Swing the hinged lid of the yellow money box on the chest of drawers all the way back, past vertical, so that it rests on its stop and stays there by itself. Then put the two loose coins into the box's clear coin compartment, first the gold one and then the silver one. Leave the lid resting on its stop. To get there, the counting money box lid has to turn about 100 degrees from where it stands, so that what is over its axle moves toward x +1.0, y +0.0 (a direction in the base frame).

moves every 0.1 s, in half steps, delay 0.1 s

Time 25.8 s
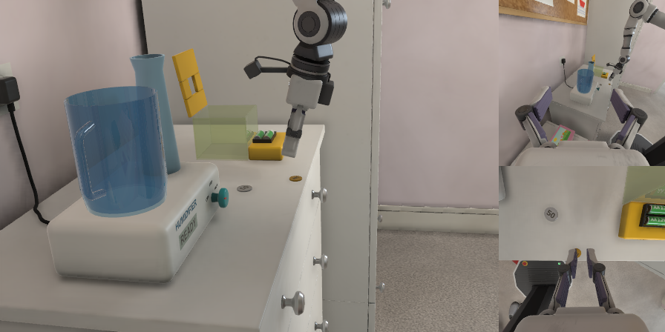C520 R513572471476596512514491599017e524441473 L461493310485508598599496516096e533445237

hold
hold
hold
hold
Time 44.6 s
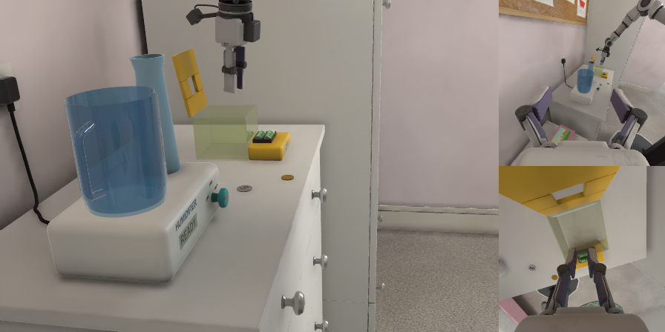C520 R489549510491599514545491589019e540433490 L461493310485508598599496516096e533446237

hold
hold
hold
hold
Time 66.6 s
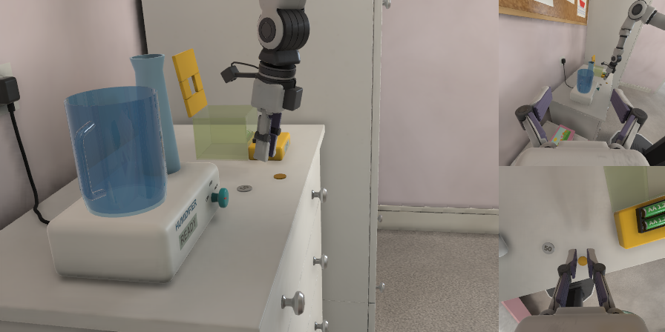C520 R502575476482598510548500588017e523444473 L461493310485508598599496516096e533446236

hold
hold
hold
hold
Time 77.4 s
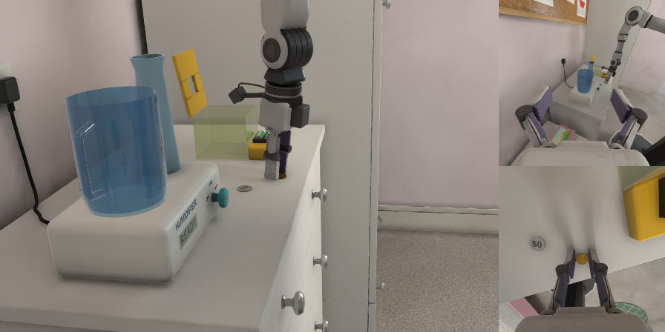C520 R506583473488599507551500586022e520451472 L461493310485508599599496516096e533445237

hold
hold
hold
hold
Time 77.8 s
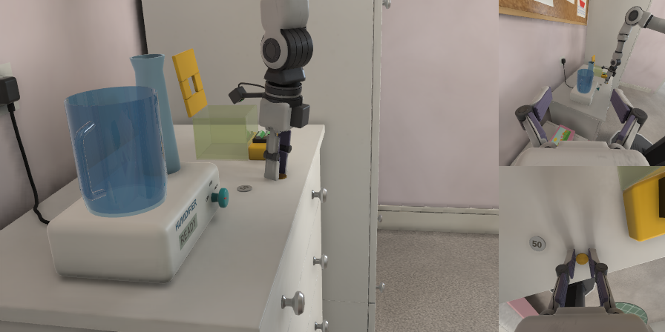C520 R506583473488599507551500586022e520451472 L461493310485508599599496516096e533445237

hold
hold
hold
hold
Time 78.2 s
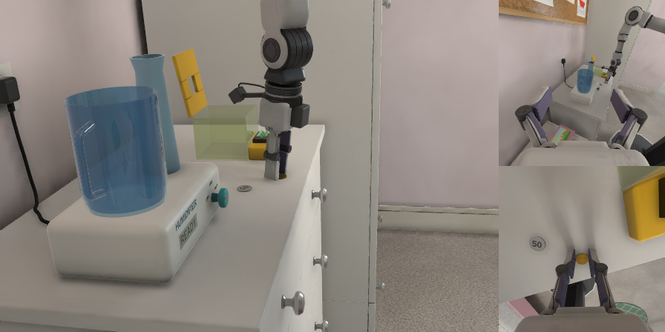C520 R506583473488599507551500586022e520451472 L461493310485508599599496516096e533445237

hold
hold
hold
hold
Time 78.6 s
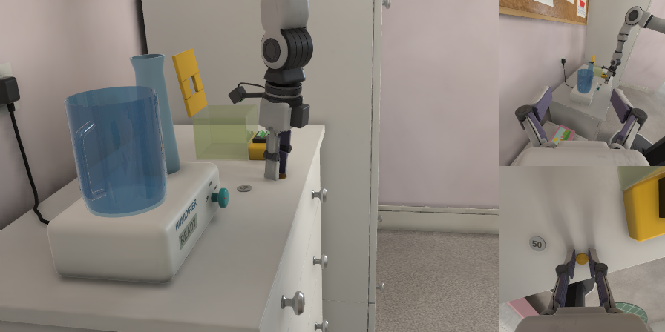C520 R506583473488599507551500586022e520451472 L461493310485508599599496516096e533445237

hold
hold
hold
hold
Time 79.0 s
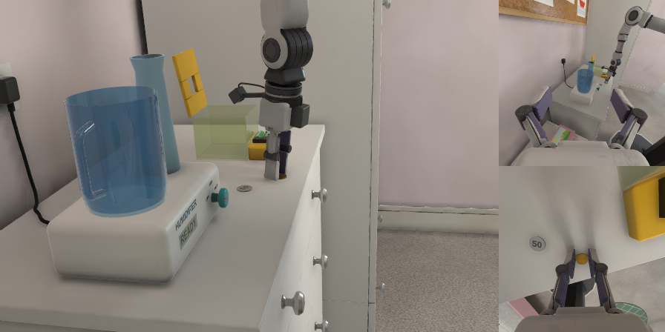C520 R506583473488599507551500586022e520451472 L461493310485508599599496516096e533445237

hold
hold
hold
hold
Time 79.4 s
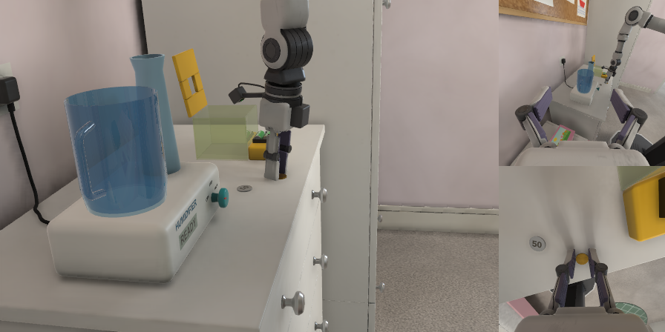C520 R506583473488599507551500586022e520451472 L461493310485508599599496516096e533445237

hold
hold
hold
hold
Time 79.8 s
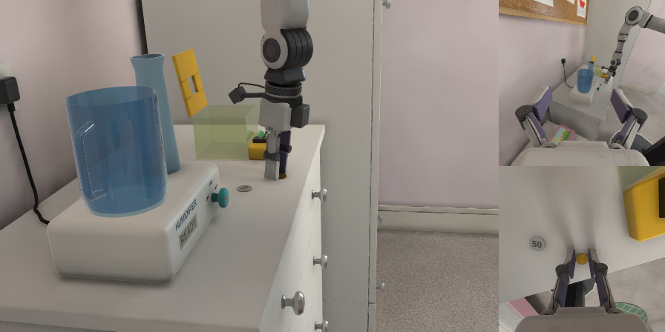C520 R506583473488599507551500586022e520451472 L461493310485508599599496516096e533445237

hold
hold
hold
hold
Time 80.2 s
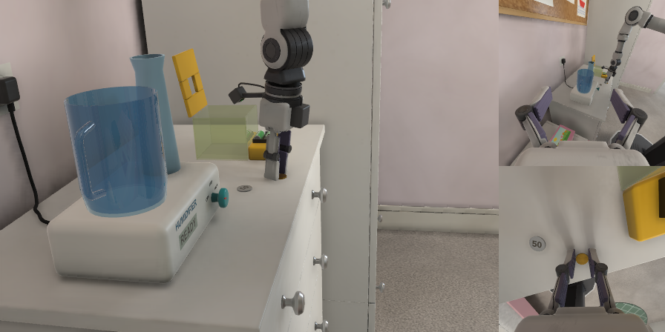C520 R506583473488599507551500586022e520451472 L461493310485508599599496516096e533445237

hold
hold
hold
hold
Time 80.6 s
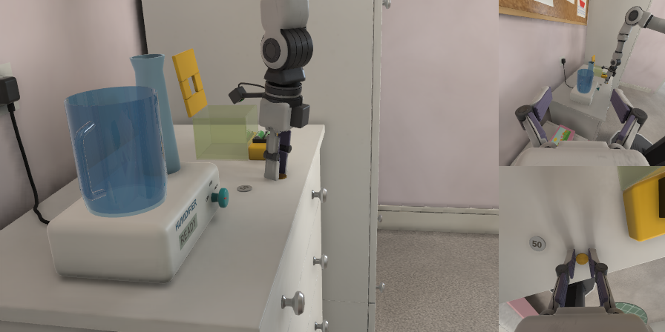C520 R506583473488599507551500586022e520451472 L461493310485508599599496516096e533445237

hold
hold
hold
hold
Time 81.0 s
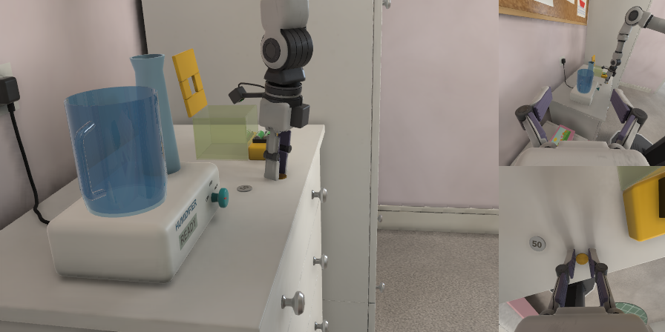C520 R506583473488599507551500586022e520451472 L461493310485508599599496516096e533445237

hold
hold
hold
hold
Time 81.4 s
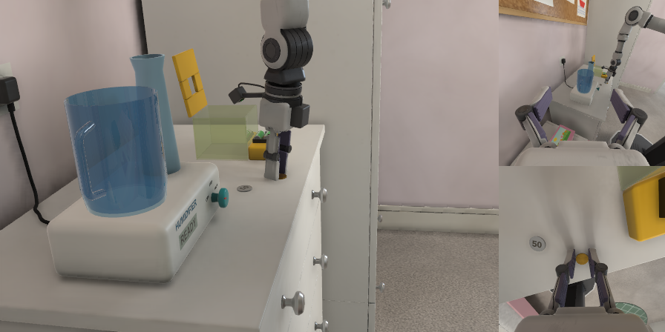C520 R506583473488599507551500586022e520451472 L461493310485508599599496516096e533445237

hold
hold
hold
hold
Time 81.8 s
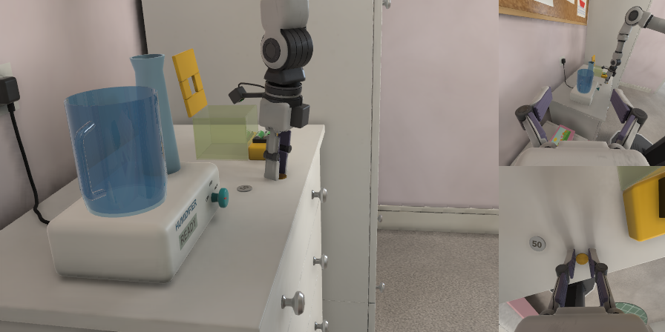C520 R506583473488599507551500586022e520451472 L461493310485508599599496516096e533445237

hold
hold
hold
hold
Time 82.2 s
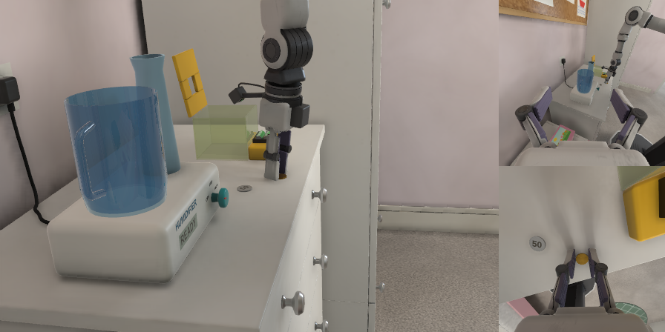C520 R506583473488599507551500586022e520451472 L461493310485508599599496516096e533445237

R499488503
R495476504501504502500
R485472511503510505500
R476476516506516508500
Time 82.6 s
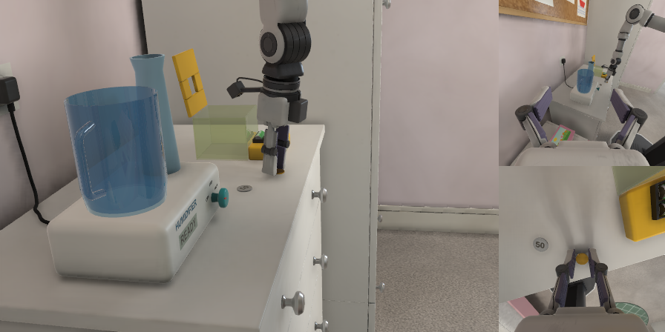C520 R505580474488599508552500585022e521449472 L461493310485508599599496516096e533445237

R469480519507518510500
R469484519507518510500
R475488518506514508500
R484492512503510505500
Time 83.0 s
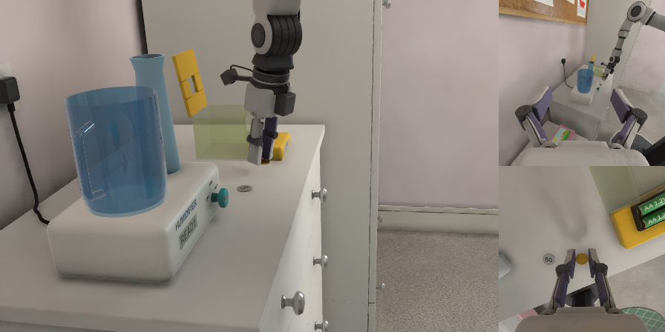C520 R499576477483597514562500578022e522446471 L461493310485508598599496516096e533446237

R493496508502506504500
R499498503
hold
hold
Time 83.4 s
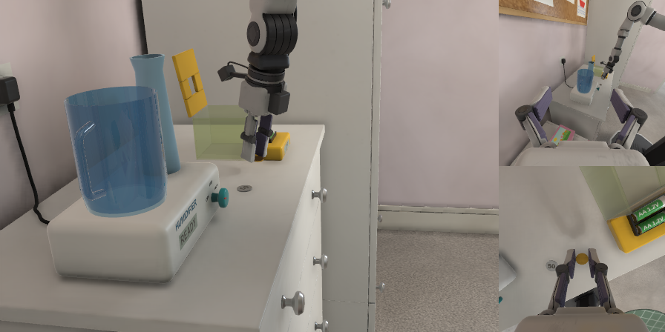C520 R497575479481597516565500576022e521445470 L461493310485508598599496516096e533446237

hold
hold
hold
R505500502
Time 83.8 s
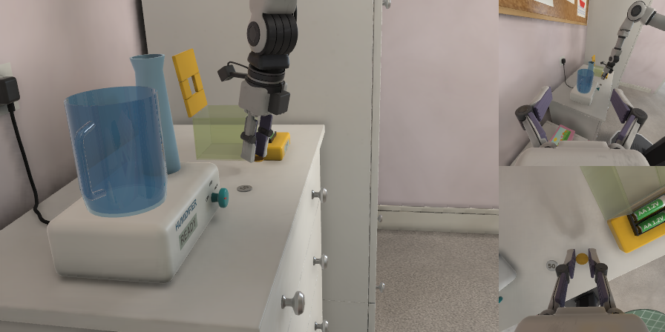C520 R497575479481597516565500576022e521445470 L461493310485508598599496516096e533446237

hold
hold
R503500501
hold
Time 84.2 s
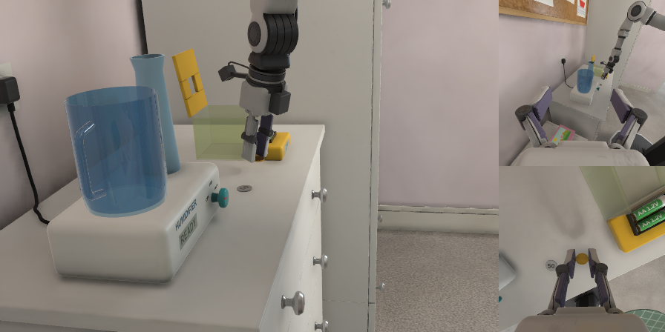C520 R497575479481597516565500576022e522445471 L461493310485508598599496516096e533446237

hold
hold
hold
hold
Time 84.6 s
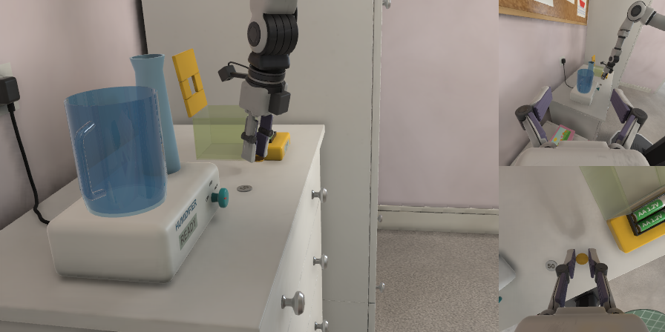C520 R497576479481597516565500576022e522445471 L461493310485508598599496516096e533446237

hold
hold
hold
hold
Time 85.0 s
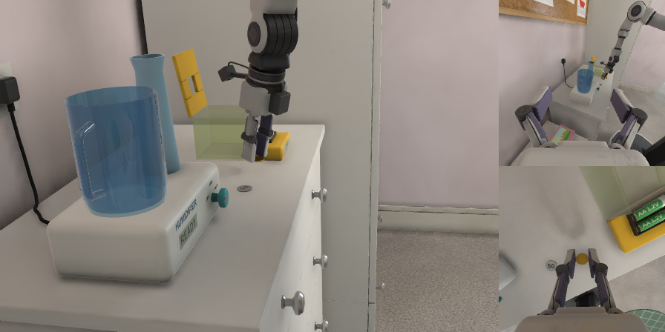C520 R497576479481597516565500576022e522445471 L461493310485508598599496516096e533446237

hold
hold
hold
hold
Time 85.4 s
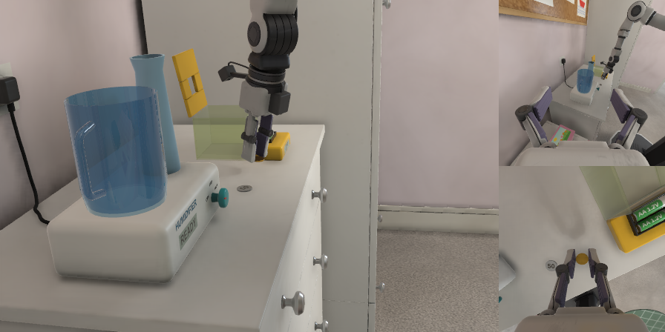C520 R497576479481597516565500576022e522445471 L461493310485508598599496516096e533446237

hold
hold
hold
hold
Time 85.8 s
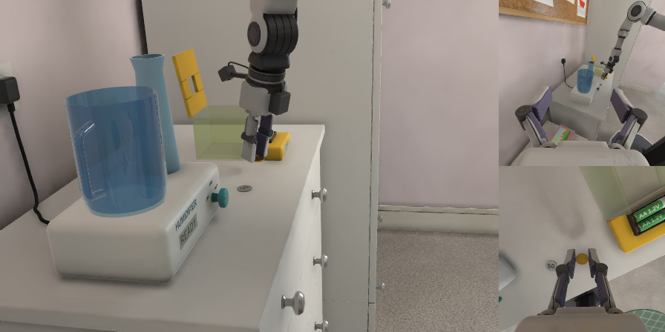C520 R497576479481597516565500576022e522445471 L461493310485508598599496516096e533446237

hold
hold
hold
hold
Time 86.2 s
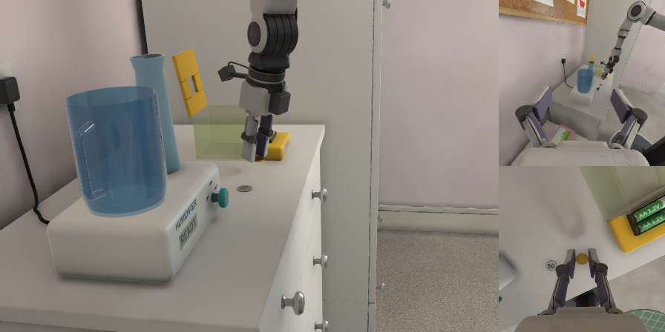C520 R497576479481597516565500576022e522445471 L461493310485508598599496516096e533446237

R503486501
R503468501500498500500
R504448503505492497500
R504436505514486496500
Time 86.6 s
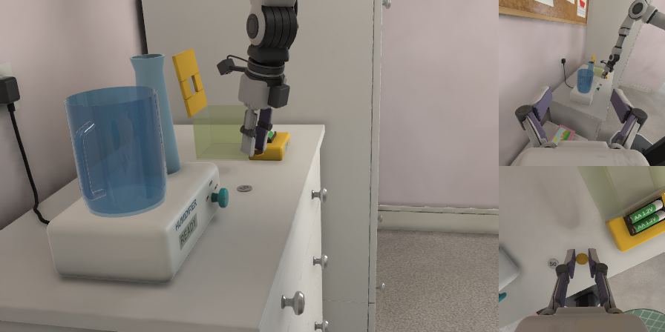C520 R497571479481597516564500577022e523443471 L461493310485508599599496516096e533446237

R502422508519480493500
R500414513522476490500
R495410527519478489500
R492414544513482490500
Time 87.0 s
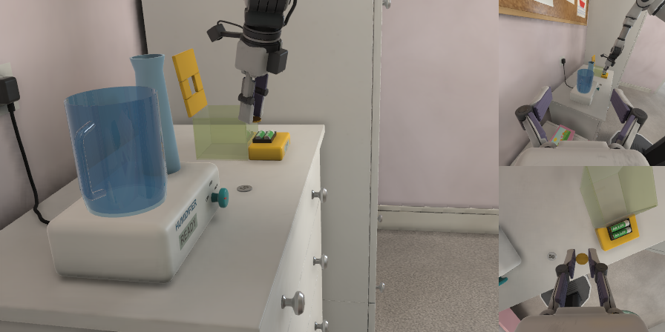C520 R496555481483595526552486584022e527429466 L461493310485508599599496516096e533446237

R484436569502492490500
R476464591492500493500
R472496601484502494500
R473516599480502496500
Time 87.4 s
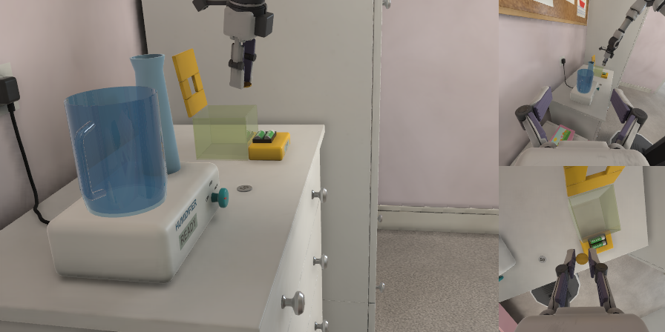C520 R492544496487596524547484587022e537422476 L461493310485508599599496516096e533445237

R477532584482500495500
R481540564488496497500
R488538541495496498500
R494530525499498498500
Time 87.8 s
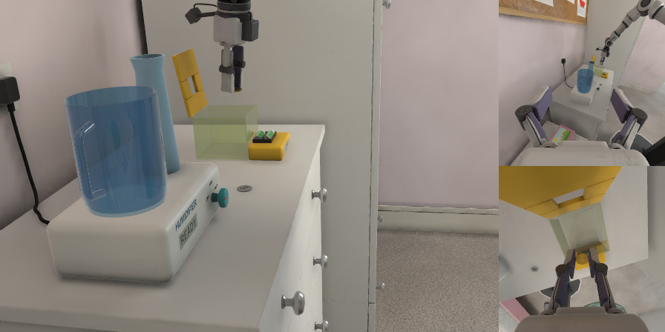C520 R487550511490599512546494589022e540433490 L461493310484508598599496516096e533446236

R499516512
R502506504
hold
hold
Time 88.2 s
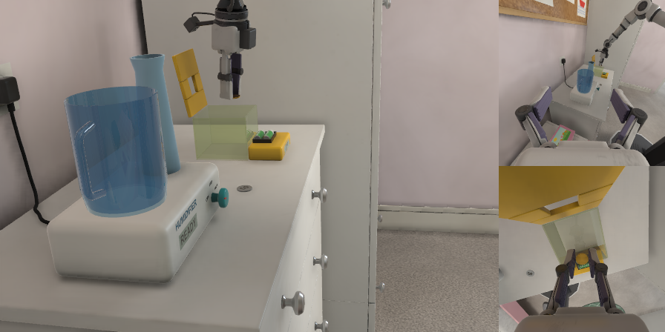C520 R486553513491599512546493589022e538437492 L461493310485508598599496516096e533446236

hold
hold
hold
hold
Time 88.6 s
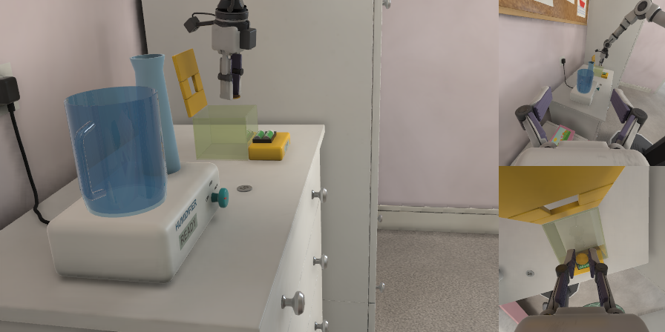C520 R486553513491599513546493589022e538437492 L461493310485508599599496516096e533446237

hold
hold
hold
hold
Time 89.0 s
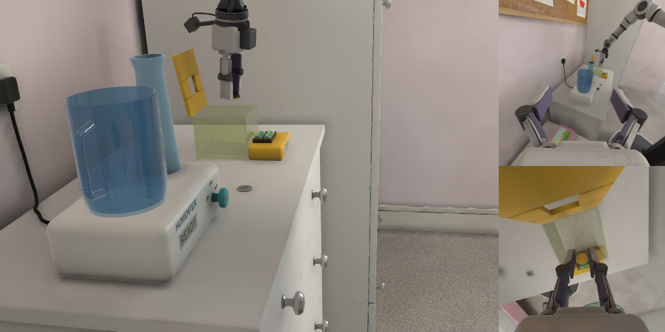C520 R486553513491599513546493589022e538437492 L461493310485508598599496516096e533446237

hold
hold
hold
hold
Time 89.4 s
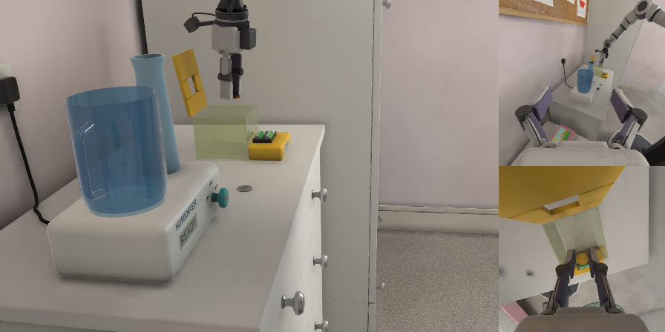C520 R486553513491599513546493589022e538437492 L461493310485508598599496516096e533446237

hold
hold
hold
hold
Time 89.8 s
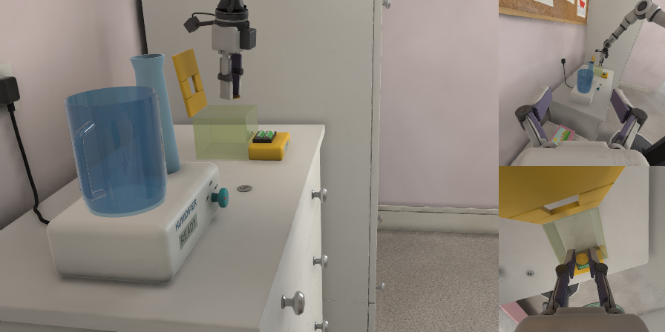C520 R486553513491599513546493589022e538437492 L461493310485508598599496516096e533446237

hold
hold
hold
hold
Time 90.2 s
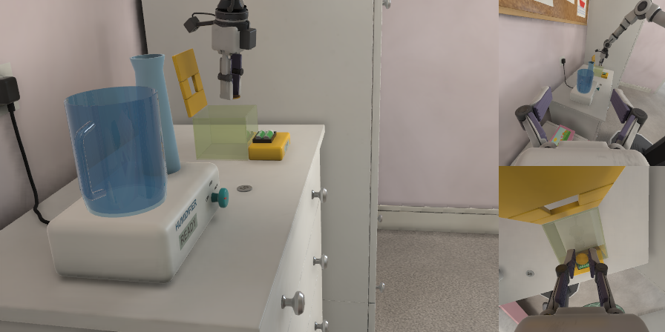C520 R486553513491599513546493589022e538437492 L461493310485508598599496516096e533446237

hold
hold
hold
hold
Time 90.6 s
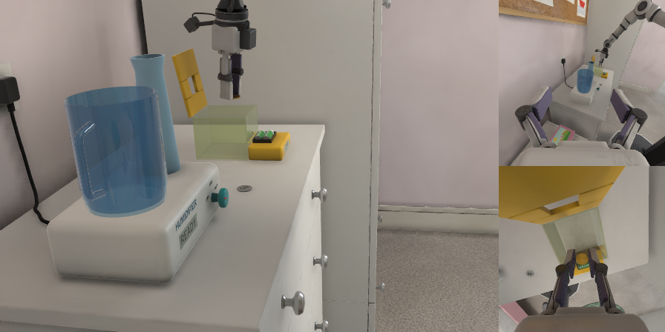C520 R486553513491599513546493589022e538437492 L461493310485508598599496516096e533446237

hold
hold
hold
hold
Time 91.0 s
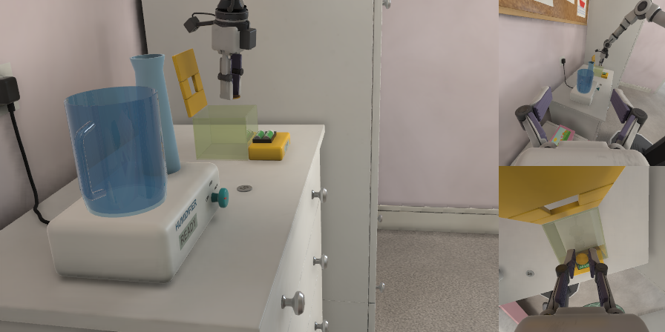C520 R486553513491599513546493589022e538437492 L461493310485508598599496516096e533446237

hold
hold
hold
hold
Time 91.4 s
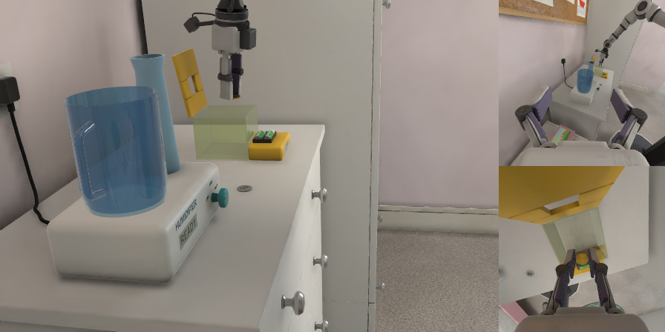C520 R486553513491599513546493589022e538437492 L461493310485508598599496516096e533446237

R503500501
R503512501
R503528501
R503550501
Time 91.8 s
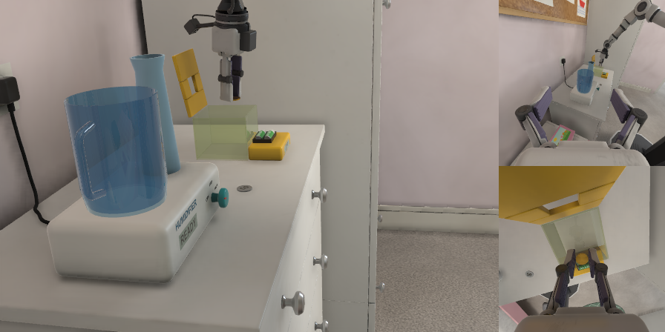C520 R486555513491599513546493589022e537438492 L461493310485508598599496516096e533446236

R505566502
R504578500
R503578501
R503570501
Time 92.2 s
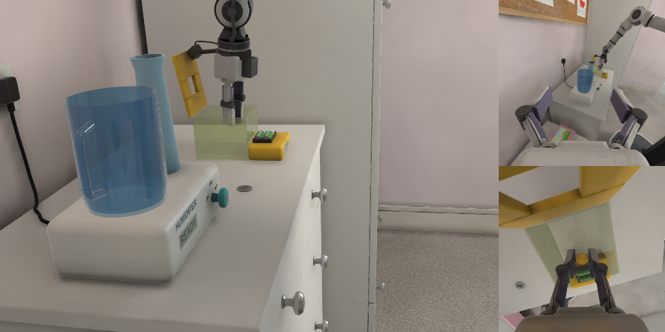C520 R486569513491599512546493589022e533448491 L461493310485508598599496516096e533446236

R504556500
R504540500
R503526501
R503514501
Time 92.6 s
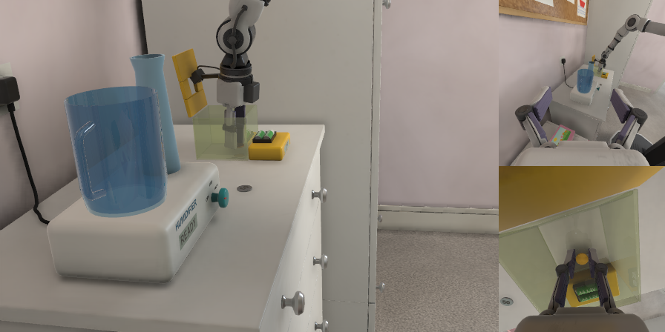C520 R487580514491599513545493589022e529458490 L461493310485508598599496516096e533446236

R502504499501500502509
hold
hold
hold
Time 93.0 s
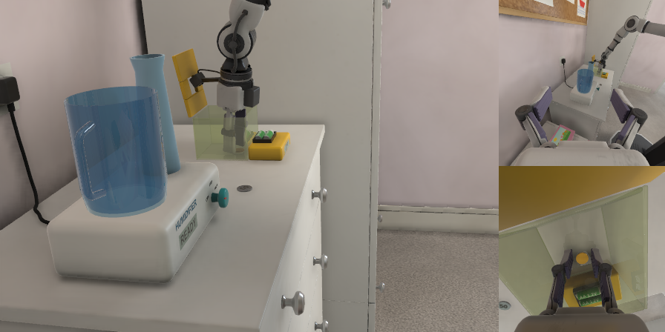C520 R486581513490599513545493589031e528460490 L461493310485508598599496516096e533446236

hold
hold
hold
hold
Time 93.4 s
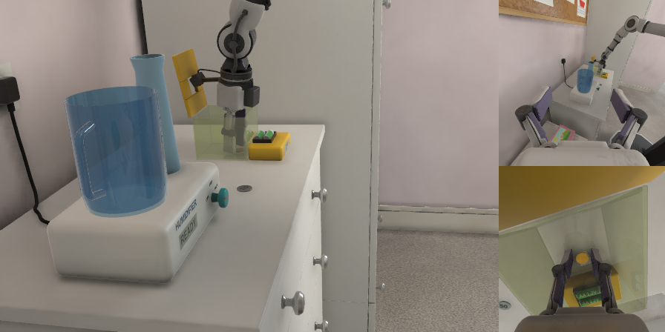C520 R486581513490599513546493589031e528460490 L461493310485508598599496516096e533446236

hold
hold
hold
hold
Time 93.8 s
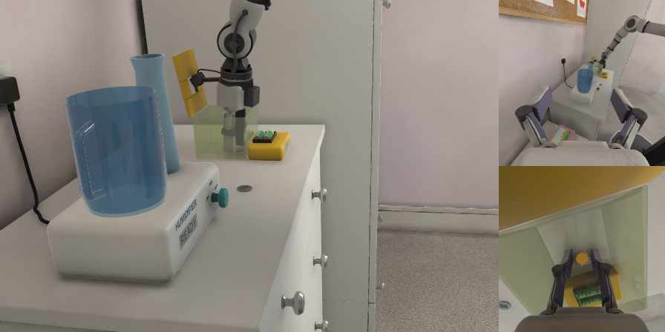C520 R486581513490599513546493589031e528460490 L461493310485508598599496516096e533446236

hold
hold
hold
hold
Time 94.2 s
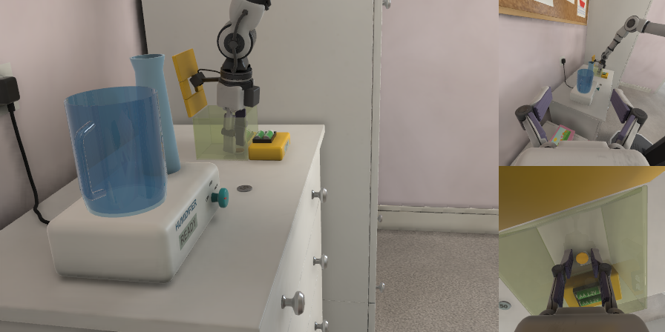C520 R486581513490599513546493589031e528460490 L461493310485508598599496516096e533446236

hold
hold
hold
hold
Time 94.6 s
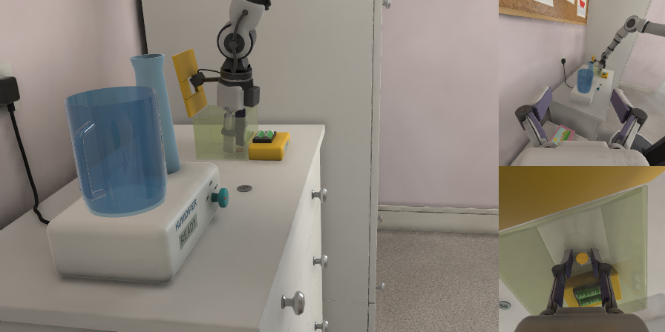C520 R486581513490599513546493589031e528460490 L461493310485508598599496516096e533446236

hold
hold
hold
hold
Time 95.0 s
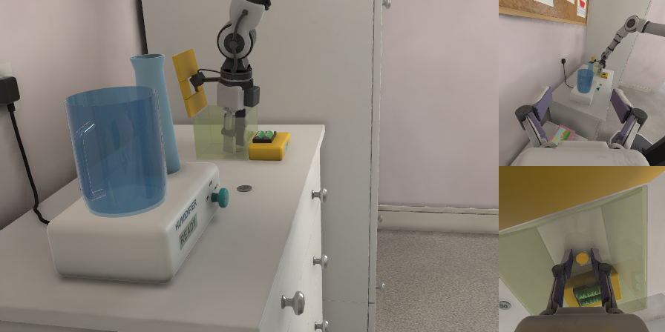C520 R486581513490599513546493589031e528460490 L461493310485508598599496516096e533446236

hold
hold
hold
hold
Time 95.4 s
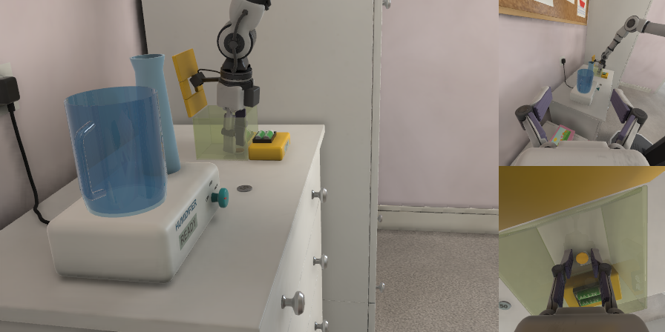C520 R486581513490599513546493589031e528460490 L461493310485508598599496516096e533446236

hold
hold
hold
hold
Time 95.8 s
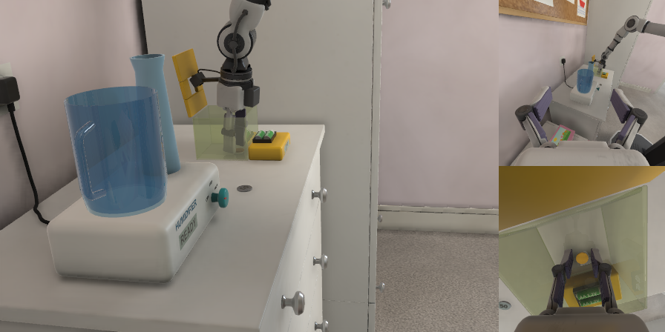C520 R486581513490599513546493589031e528460490 L461493310485508598599496516096e533446236

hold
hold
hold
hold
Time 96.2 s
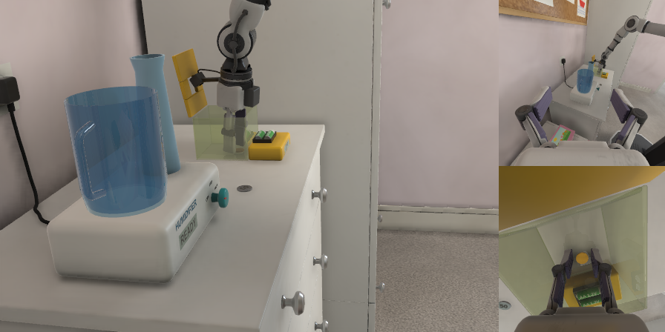C520 R486581513490599513546493589031e528460490 L461493310485508598599496516096e533446236

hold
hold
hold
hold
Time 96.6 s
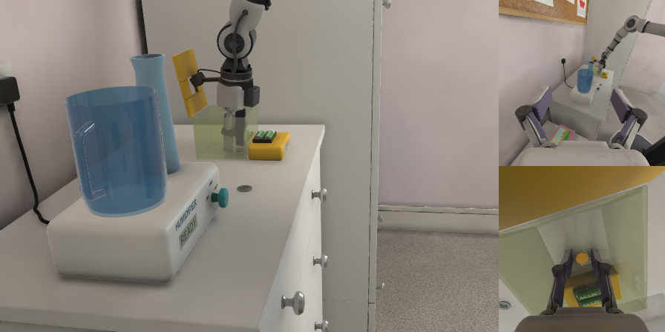C520 R486581513490599513546493589031e528460490 L461493310485508598599496516096e533446236

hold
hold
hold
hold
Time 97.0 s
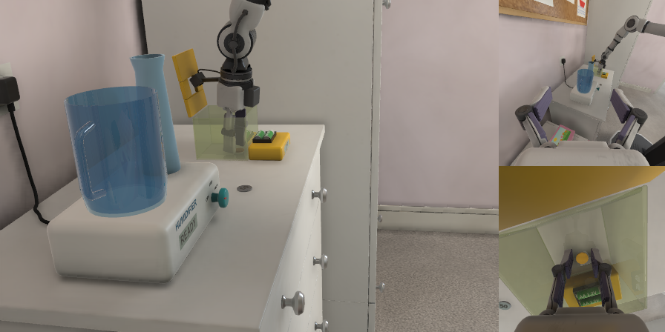C520 R486581513490599513546493589031e528460490 L461493310485508598599496516096e533446236

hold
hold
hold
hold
